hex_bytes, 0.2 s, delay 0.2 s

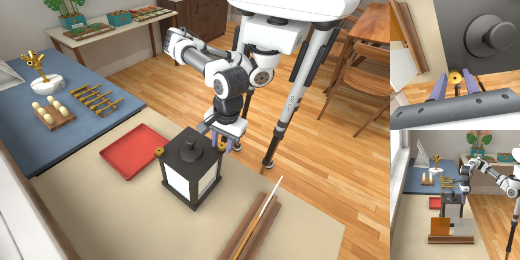R 81 457 379, 0 100 0, -81 0 58, 38. Base. Camera 662, 0 71 70, 100 1 0

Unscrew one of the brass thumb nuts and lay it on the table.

8008008007FD7F7DA9A79800800800
